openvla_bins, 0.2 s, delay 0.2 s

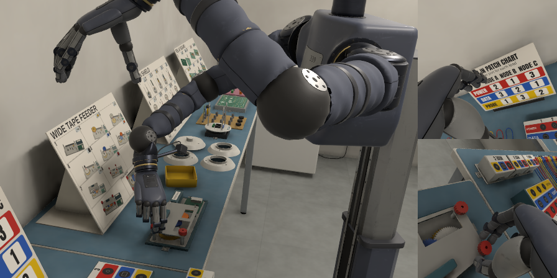R -138 220 1249, -8 93 35, 33 36 -87, 25, tips 15 27 124, 23 67 125, 6 67 125, -10 40 65, -21 39 58. L -182 -107 815, -7 94 35, 99 3 12, 96, tips 15 12 123, 21 -106 124, 4 -106 125, -13 -107 122, -28 -104 102. Base. Camera 699, 7 -93 -35

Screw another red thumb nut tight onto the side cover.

128 128 127 133 50 99 68 128 128 128 128 128 128 128 128 128 128 128 129 128 128 128 128 128 128 128 128 128 255 128 128 128 128 128 128 128 128 128 128 128 128 128 128 128 128 128 128
